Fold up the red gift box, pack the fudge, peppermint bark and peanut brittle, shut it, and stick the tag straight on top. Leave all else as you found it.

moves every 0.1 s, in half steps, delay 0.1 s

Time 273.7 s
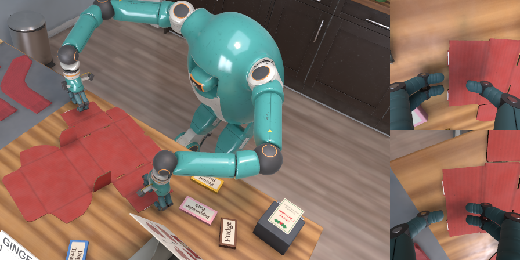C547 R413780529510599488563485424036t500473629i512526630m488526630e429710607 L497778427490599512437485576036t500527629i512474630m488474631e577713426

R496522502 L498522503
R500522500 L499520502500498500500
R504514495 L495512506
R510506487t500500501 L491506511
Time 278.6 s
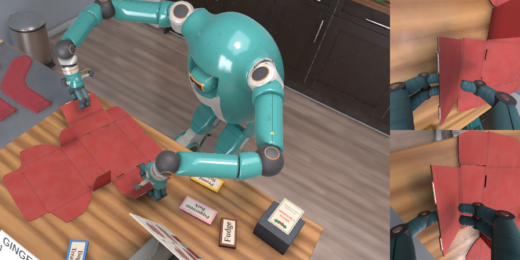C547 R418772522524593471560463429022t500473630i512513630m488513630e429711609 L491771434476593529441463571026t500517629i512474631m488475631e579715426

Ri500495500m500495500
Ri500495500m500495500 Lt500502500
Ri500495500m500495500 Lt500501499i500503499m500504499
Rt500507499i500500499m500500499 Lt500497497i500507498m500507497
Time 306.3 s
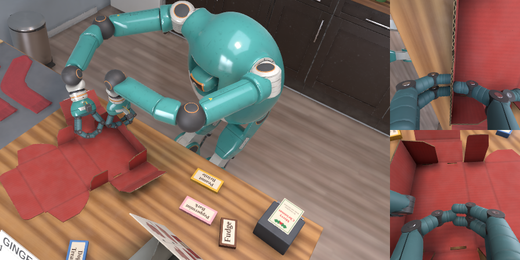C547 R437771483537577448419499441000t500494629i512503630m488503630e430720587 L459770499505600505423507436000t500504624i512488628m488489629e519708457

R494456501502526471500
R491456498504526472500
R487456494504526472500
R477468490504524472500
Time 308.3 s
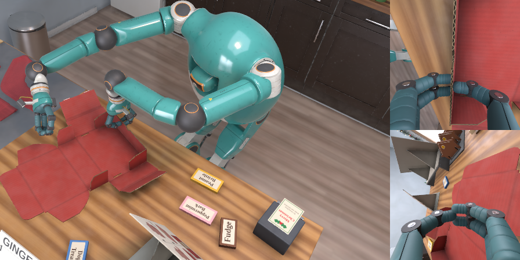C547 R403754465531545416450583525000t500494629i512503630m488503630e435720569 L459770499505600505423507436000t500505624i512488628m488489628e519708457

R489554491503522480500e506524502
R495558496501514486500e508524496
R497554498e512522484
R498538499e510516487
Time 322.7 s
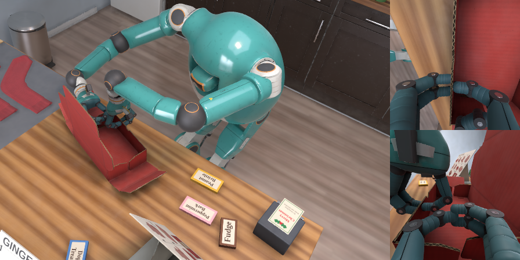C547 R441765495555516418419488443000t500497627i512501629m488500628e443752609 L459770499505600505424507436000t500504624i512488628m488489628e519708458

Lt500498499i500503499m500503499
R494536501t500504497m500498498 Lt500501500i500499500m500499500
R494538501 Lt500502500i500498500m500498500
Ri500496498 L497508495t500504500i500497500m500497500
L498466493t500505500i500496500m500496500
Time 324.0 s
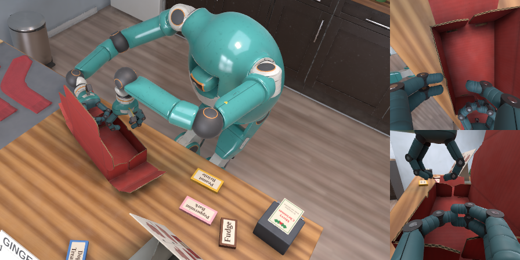C547 R441765496555516418419489443000t500496628i512501629m488500628e443751609 L466755481496600502409497459036t500527629i512473630m488473631e532700444

L524490430497534510500e562488460
L526490431497536510500
L526490434497536510500
L526490431499534512500
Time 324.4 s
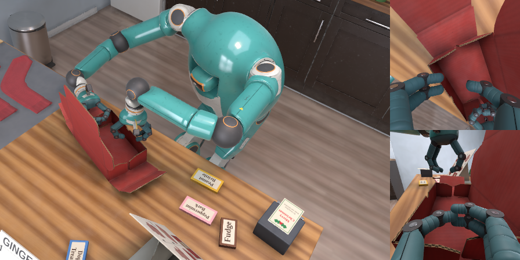C547 R441765496555516418419489443000t500496628i512501629m488500628e443751609 L472752467488599501402489484036t500527629i512474630m488474631e546698435

L527488430497534513500
L529492431497534513500
L529494434497534510500
L533498435497536510500
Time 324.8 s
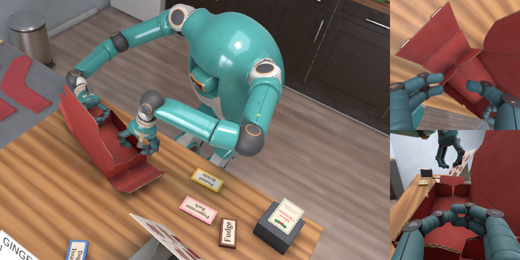C547 R441765496555516418419489443000t500496628i512501629m488500628e443751609 L479749452479598503403479510036t500527629i512474630m488474631e561698429

L538500433497536510500
L538502433499534512500
L538504433497534513500
L540504433496536512500e565494498
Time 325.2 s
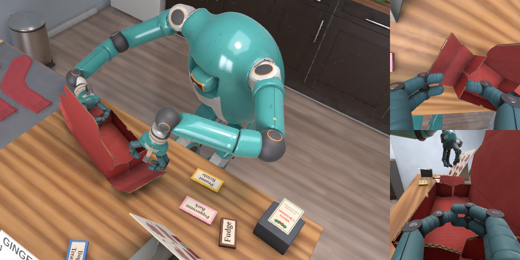C547 R441765496555516418419489443000t500496628i512501629m488500628e443751609 L487748439473596508411472535036t500527629i512474630m488474631e576699426

L539504434497536510500e560490501
L538510436499536512500
L537522440497534513500
L529546457496534512500
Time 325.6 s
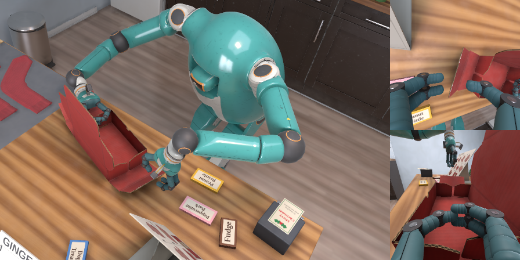C547 R441765496555516418419489443000t500496628i512501629m488500628e443751609 L497748425467593514426465558036t500527629i512474630m488474631e590698426

L517568475497534510500
L503584492498526509500
L498592499499516504500
L497582500499506502500
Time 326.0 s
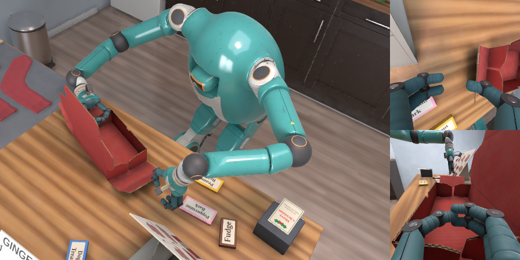C547 R441765496555516418419489443000t500496628i512501629m488500628e443751609 L502761419463591520445461574036t500527629i512474630m488474631e595703426

L496562499
L496534499
L497514498
hold
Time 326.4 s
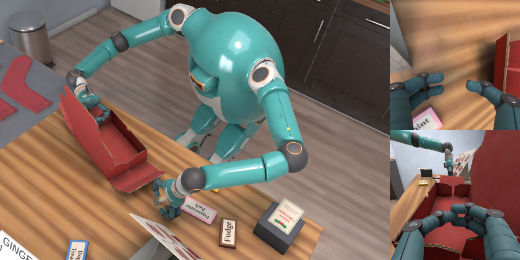C547 R441765496555516418419489443000t500496628i512501629m488500628e443751609 L502774419463591520447461576036t500527629i512474630m488474631e594709426

hold
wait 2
L492504497
hold
hold
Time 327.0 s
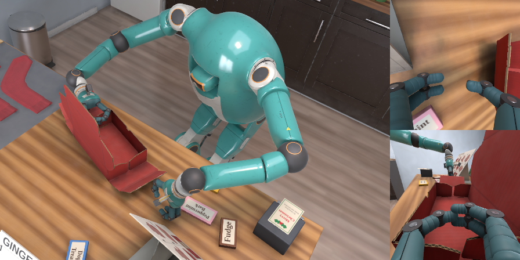C547 R441765496555516418419489443000t500496628i512501629m488500628e443751609 L502774419463591520447461575036t500527629i512474630m488474631e594709426

hold
L473500522505502504500
L453498544509504507500
L453496547516504512500
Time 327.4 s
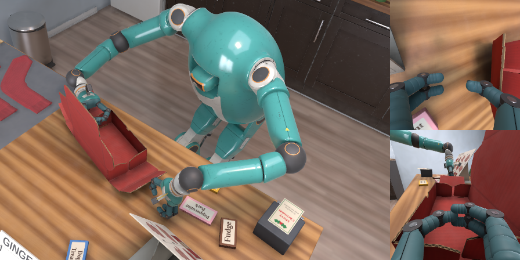C547 R441765496555516418419489443000t500496628i512501629m488500628e443751609 L499774422461589523449459575036t500527629i512474630m488474631e593709426

L462492539520506516500
L467494535525506517500
L467496535525504517500e492520501
L465498538519504515500
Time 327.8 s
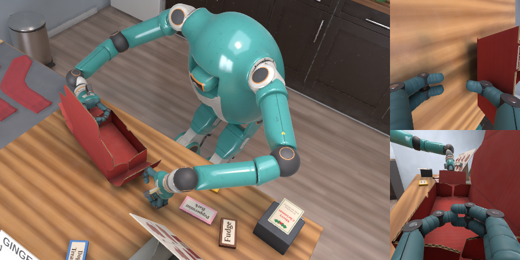C547 R441765496555516418419489443000t500496628i512501629m488500628e443751609 L491772432452580538457442569036t500527629i512474630m488474631e590714426

L463500540516504512500t500501500
L464504543516504512500
L463502540514502511500
L460494545516504512500
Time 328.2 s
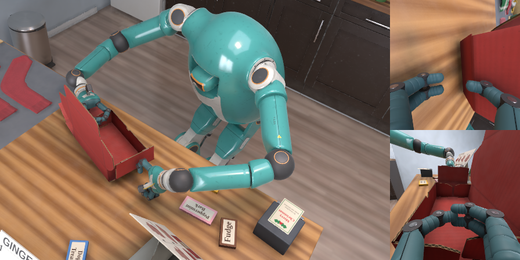C547 R441765496555516418419489443000t500496628i512501629m488500628e443751609 L484771441446569548466430562036t500527629i512474630m488474631e587719427

L457482548519504515500
L463476540513502510500
L472476529t500500501
L483484515
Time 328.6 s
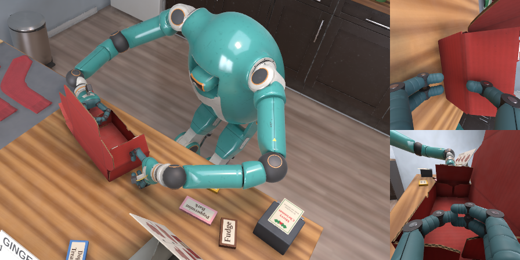C547 R441765496555516418419489443000t500496628i512501629m488500628e443751609 L476766451442559556473421556036t500527629i512474630m488474631e584724427

hold
hold
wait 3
L494506498
Lt500501500
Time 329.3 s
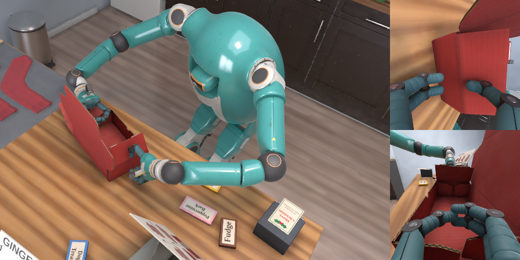C547 R441765496555516418419489443000t500496628i512501629m488500628e443751609 L475765452442559556473421556036t500527630i512474630m488474631e583723427

hold
hold
L491502505493498492500
L486502512486498486500
L483500515481498485500
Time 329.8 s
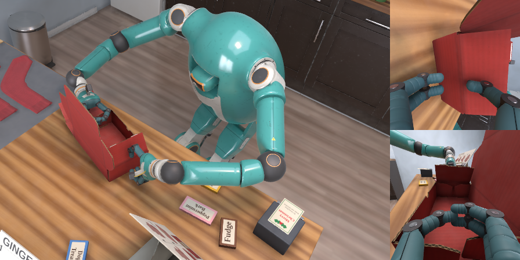C547 R441765496555516418419489443000t500496628i512501629m488500628e443751609 L475765452442561554472423557037t500528629i512474630m488474631e582723427

L483502515481496485500
L482504516481496482500
L481508518478496480500
R493534502 L478510521478496480500t500504504
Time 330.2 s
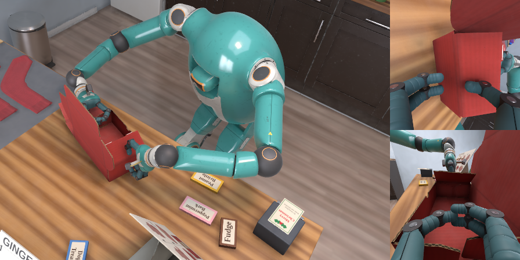C547 R441765495555516418419489443000t500496628i512501629m488500628e443751609 L473764455449574543462435566033t500524627i512474630m488474631e576716426

R493526502 L478512521476494479500t500506505
R494520501 L486520514476494479500t500507506
R496516499 L492524507475494480500
Ri500496497m500497498 L496524502475494480500
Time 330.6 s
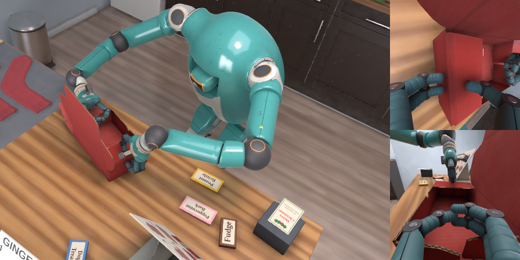C547 R441765496555516418419489443000t500496628i512501629m488500628e443751610 L470766458459587528451453574037t500527629i512474630m488474631e566710427

R494520498t500505496i500495497 L494524501473494479500e448478515
R494522498m500496498 L496524499475494477500
R496524499t500506496 L496522499478496483500t500499500
R496518499 L498518499486502502500t500498500
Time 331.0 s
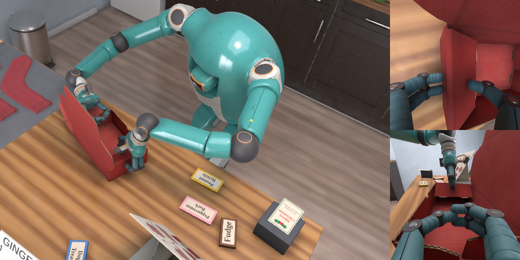C547 R441764496555515418419489443000t500496627i512501629m488500628e443752609 L469770458471595510443475578040t500531631i512474630m488474631e556706430

R496512499t500505497i500496497m500497498 L501510498496506522500t500502500i500501500m500501500
L504506498501510531500t500500499i500503499m500503499
R497512498 L504504501504510534500t500497497i500505499m500506499
L503504502504512534500m500505499
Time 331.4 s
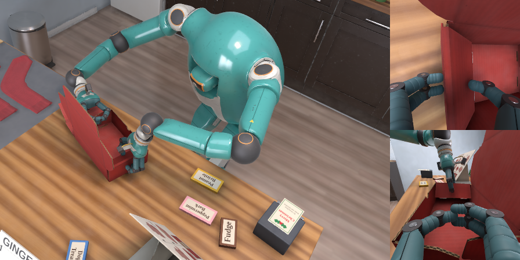C547 R441764496555515418418489443000t500496627i512501629m488500629e443752610 L469772458461592505448474581041t500532631i512474630m488475630e561707429

L503504502502512532500i500504500m500503500
R496516499 L503504502504512534500
R496518499 L505504504504510534500t500497499i500504499m500503500
R496522499 L505506504504510534500i500504499
